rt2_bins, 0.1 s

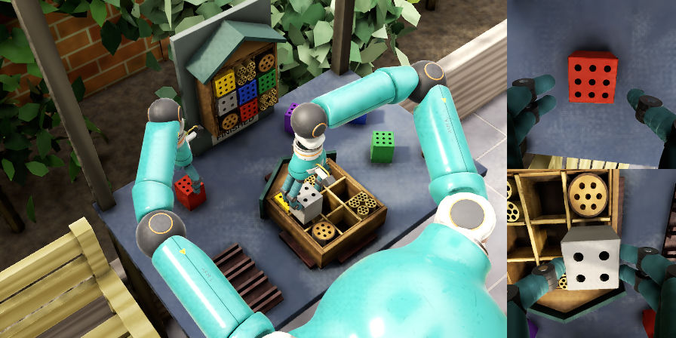R 396 -101 155, 0 0 -100, 0 100 0, 48, tips 0 -33 145, 12 33 146, -12 33 146. L 659 68 96, 1 -6 -100, -100 -9 -1, 71, tips 0 45 145, 12 -44 146, -12 -44 146. Base. Camera -215 451 1222, 54 -36 -76, -61 -79 -5

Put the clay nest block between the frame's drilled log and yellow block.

0 128 128 125 128 128 128 187 128 128 128 128 128 128 128 128 128 128 128 128 128 128 128 110 128 128 128 128 128 128 128 128 128 128 128 128
